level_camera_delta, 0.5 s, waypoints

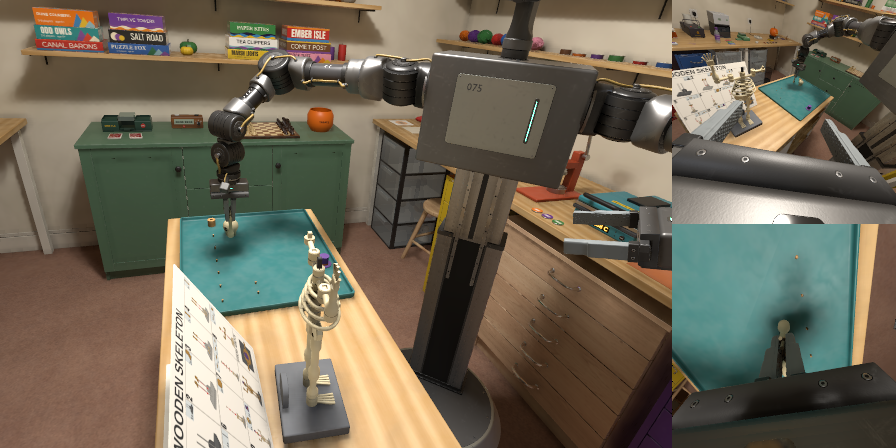R -288 582 1142, -1 100 0, -95 -1 -32, 7. L 384 259 539, -80 28 54, 56 0 83, 110. Base. Camera 726, 3 45 89, 100 -8 0

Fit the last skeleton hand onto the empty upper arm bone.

R610440352500504499493 L500500500 B500500500
